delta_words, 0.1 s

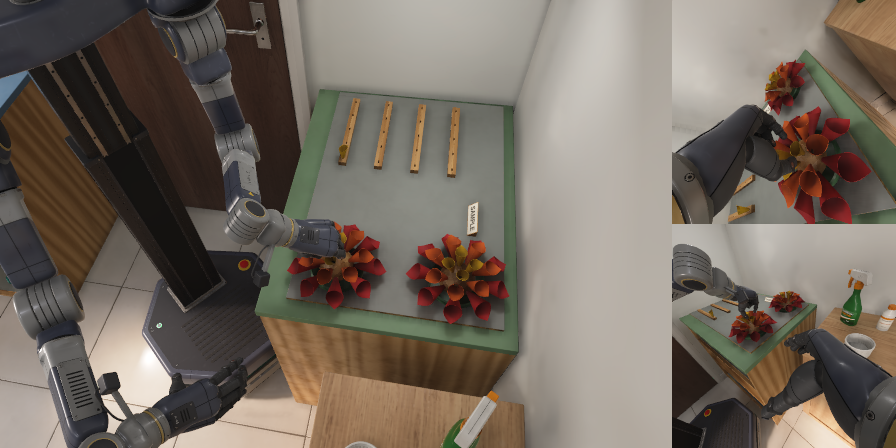R -275 892 289, -4 72 70, 98 -10 16, 96, tips 15 -12 123, 21 106 124, 4 106 125, -13 107 122, -28 104 102. L -59 940 559, 16 94 29, -98 13 12, 19, tips 15 -23 124, 15 -71 126, 7 -43 73, -10 -41 65, -21 -40 58. Base. Camera 1066, -4 83 56, 100 5 0

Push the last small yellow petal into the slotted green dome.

R right 0 L right 1 up 7 away 11 tipleft 1 close 1t500501500i500500500m500500501r500501501l501500501 B500500500
